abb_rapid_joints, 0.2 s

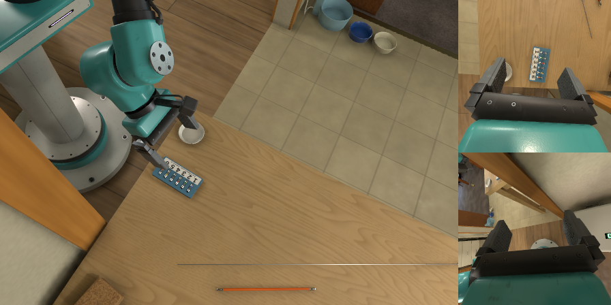R joints 41 10 133 85 38 59, 393 -383 143, 73 40 -56, 18 -90 -41, 94. L joints -22 49 87 111 -35 77, 699 -16 118, 59 7 -80, 11 -99 0, 94. Camera 928 -232 767, -19 38 -91, 79 61 9
T_ROB_R: MoveAbsJ [40.8,9.6,133.4,84.7,38.0,59.0], vmax, fine, tool0;
T_ROB_R: g_MoveTo 94.0;
T_ROB_L: MoveAbsJ [-21.5,48.9,86.8,111.3,-34.9,76.9], vmax, fine, tool0;
T_ROB_L: g_MoveTo 93.5;

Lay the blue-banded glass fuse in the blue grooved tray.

Stop;
